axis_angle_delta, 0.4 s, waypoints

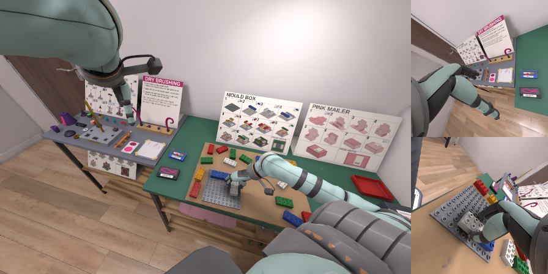R 295 -334 37, 0 0 -100, 69 73 0, 26, tips 13 19 104, 18 57 105, 4 58 105. L 475 -43 398, 0 0 -100, -100 0 0, 81, tips 13 10 103, 18 -89 104, 3 -90 105. Base. Camera 121 -46 594, 61 -41 -67, -52 -85 5

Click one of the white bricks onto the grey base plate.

right position: 0.0 0.0 -1.3; rotation: -0.10 0.91 -0.40 0.1; gripper: 1.1; thumb: 0.4 3.2 -1.3; index: -0.1 -2.1 -0.8; middle: 0.0 -1.2 -0.4
left position: 0.0 0.0 0.0
base: 0.0 0.0 0.0
